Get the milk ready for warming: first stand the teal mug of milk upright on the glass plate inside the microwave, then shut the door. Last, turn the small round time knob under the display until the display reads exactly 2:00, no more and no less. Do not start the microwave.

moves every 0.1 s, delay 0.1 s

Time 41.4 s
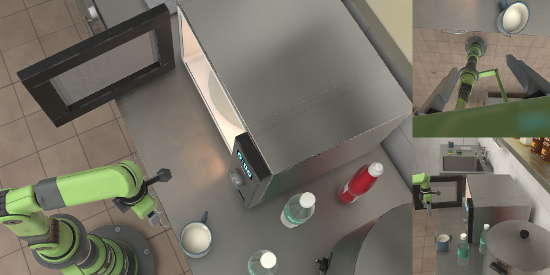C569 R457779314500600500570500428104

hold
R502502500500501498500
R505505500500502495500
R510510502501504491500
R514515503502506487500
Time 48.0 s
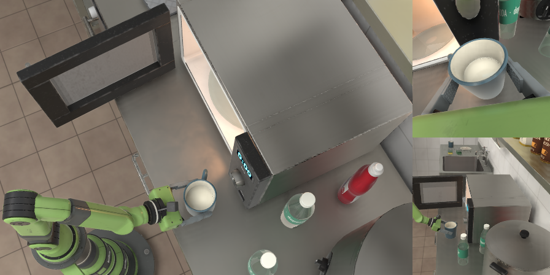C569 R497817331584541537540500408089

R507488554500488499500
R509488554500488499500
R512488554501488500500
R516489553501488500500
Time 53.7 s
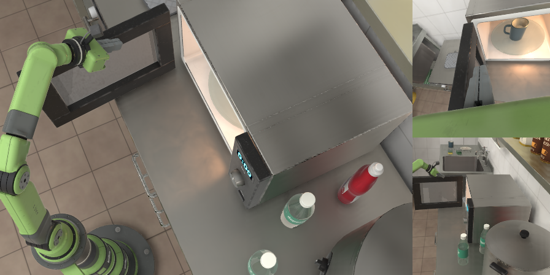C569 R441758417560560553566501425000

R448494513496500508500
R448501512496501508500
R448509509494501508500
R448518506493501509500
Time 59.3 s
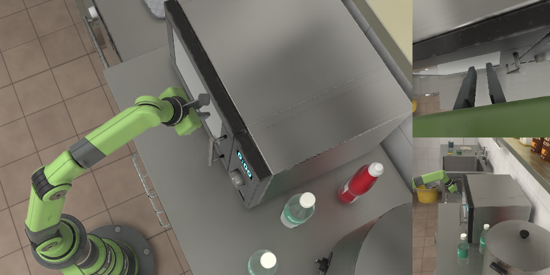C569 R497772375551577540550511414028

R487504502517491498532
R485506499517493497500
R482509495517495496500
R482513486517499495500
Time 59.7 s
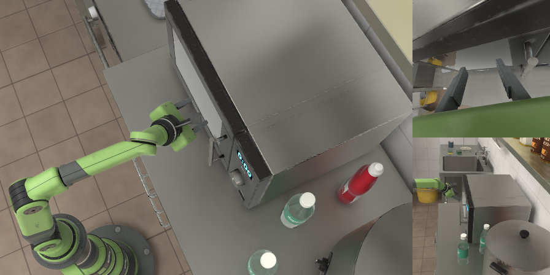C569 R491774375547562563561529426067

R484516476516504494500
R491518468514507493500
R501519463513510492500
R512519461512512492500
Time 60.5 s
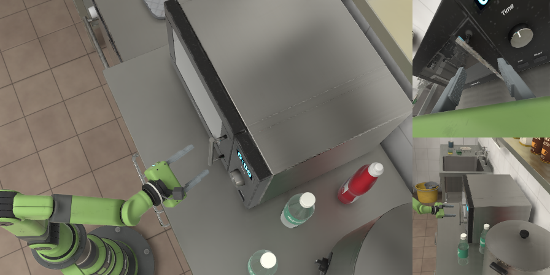C569 R496790346573522564551546427067

R532514472508515490500
R531512478507514491500
R528509485506512493500
R525506494504509495500
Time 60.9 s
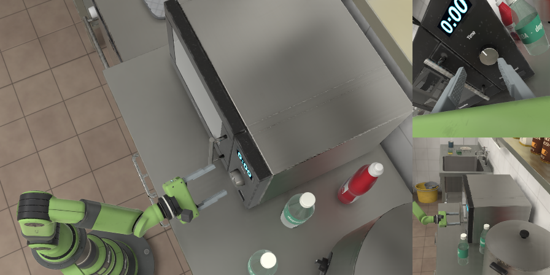C569 R510796336587504549541549423067

R524503502502505497500
R521501506
R516499507
R509499504
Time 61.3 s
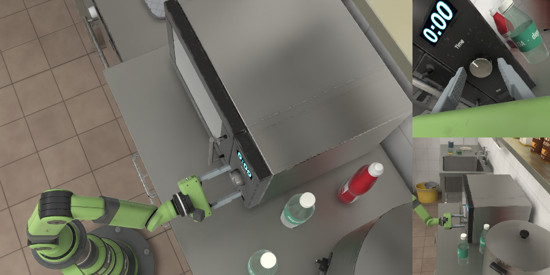C569 R520797337590500544538550422067

R503500501
hold
R500500500500500500466
hold
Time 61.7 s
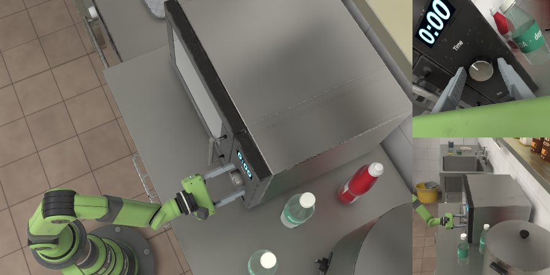C569 R521797338590500544538550422067

R501500501
hold
R500500500
hold
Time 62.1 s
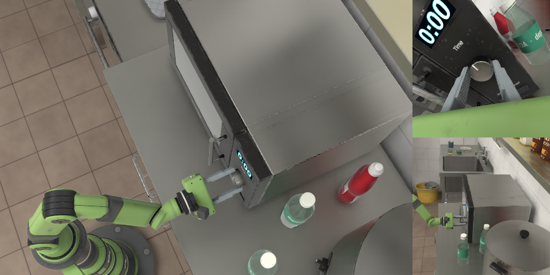C569 R521797338590500544538550422046

hold
hold
hold
hold
R500500500509500504500
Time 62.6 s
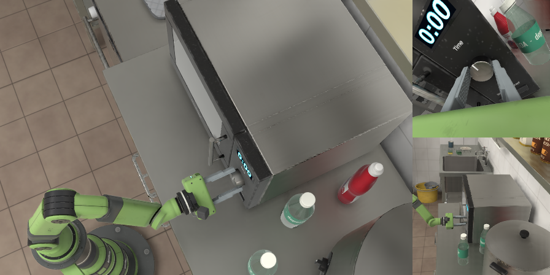C569 R521797338590500544538550422046

R500500500520500509500
R500500500528500512500
R500500500534500515500
R500500500539500517500
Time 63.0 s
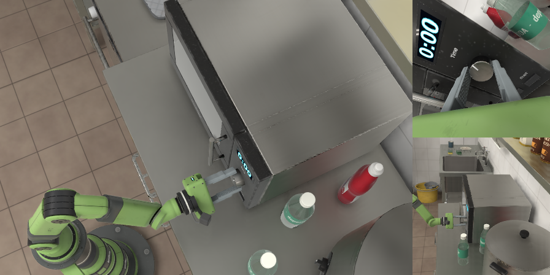C569 R521797338590500544528577443046

R500500500543500519500
R500500500546500520500
R500500500547501520500
R500500500546501520500
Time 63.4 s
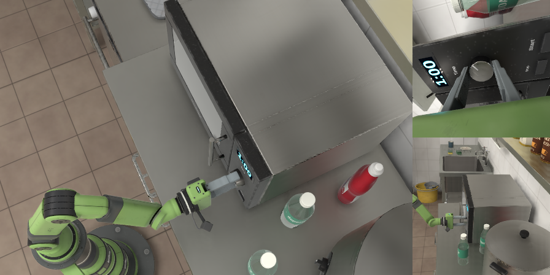C569 R521797338590500544499600503046

R500499500545500520500
R500499500542500518500
R500499500537500516500
R500499500531500513500
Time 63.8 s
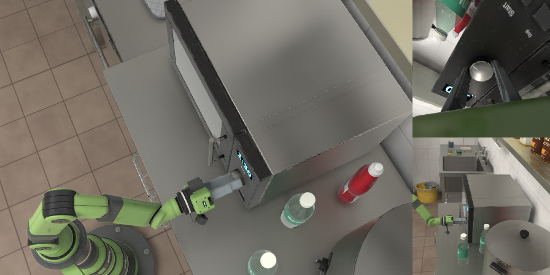C569 R521797338590500543471574561046

R500499500525500510500
R500499500514500506500
R500499500505500502500
hold
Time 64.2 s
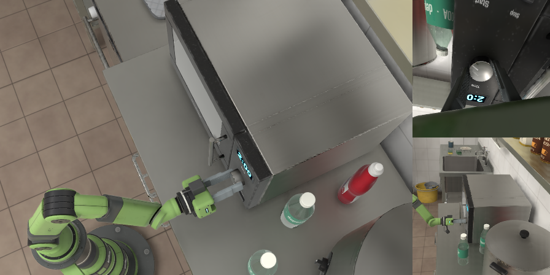C569 R521797338590501543462549579046

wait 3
R500498500
hold
hold
R500498500500500499522
hold
R499498500
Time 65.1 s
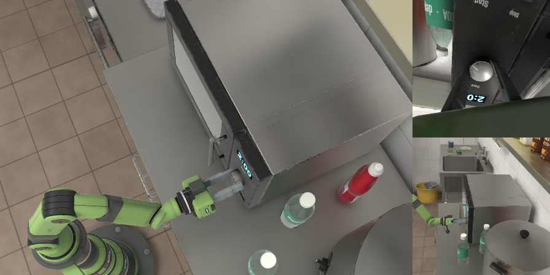C569 R521797338590500543462548579048

hold
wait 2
R500501500
hold
R496500498
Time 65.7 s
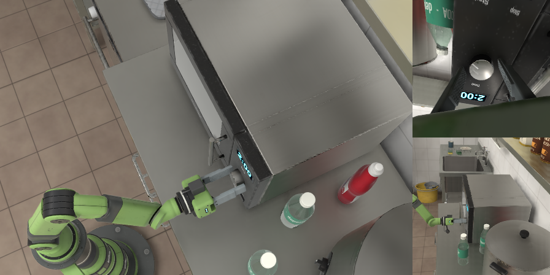C569 R521796338590500543462549579068

R488500495
R480500491
R475500488
R475500489
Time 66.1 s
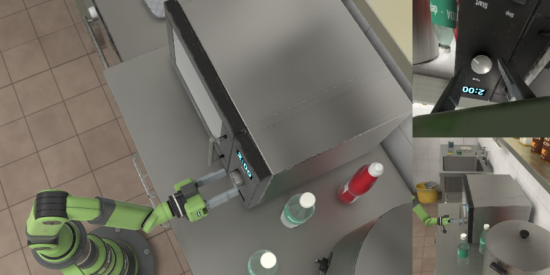C569 R515796335590500543462548579068

R479500491
R486500494
R494500497
hold
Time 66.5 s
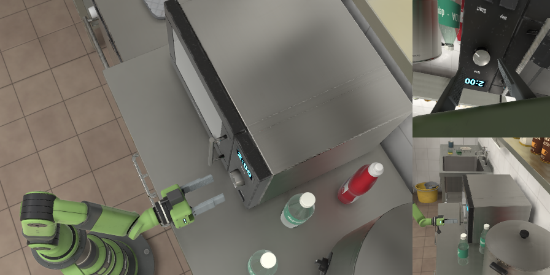C569 R507796331590500543462549579068

hold
hold
hold
hold
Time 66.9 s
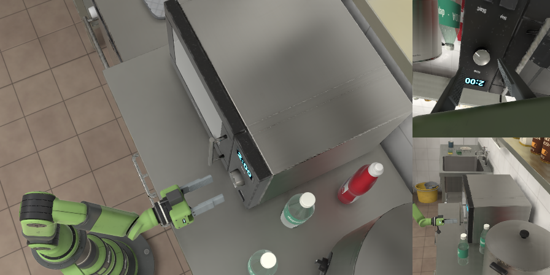C569 R507796331590500543462549579068

hold
hold
hold
hold
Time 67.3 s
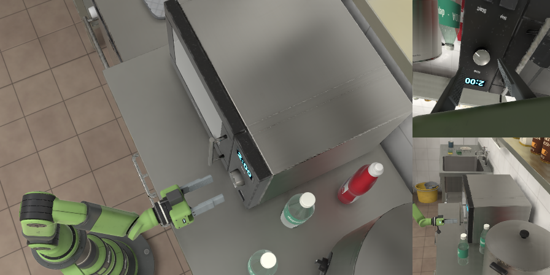C569 R507796331590500543462549579068

hold
hold
hold
hold
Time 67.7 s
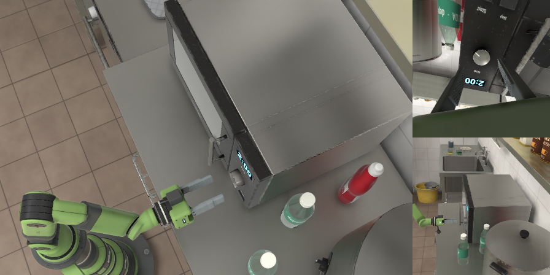C569 R507796331590500543462549579068

hold
hold
hold
hold
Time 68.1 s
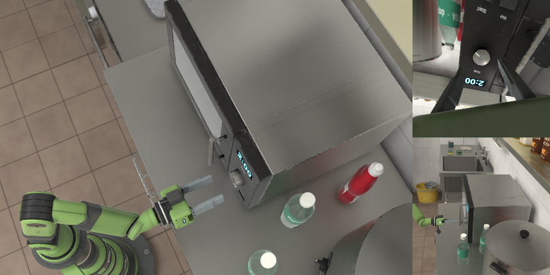C569 R507796331590500543462549579068

done
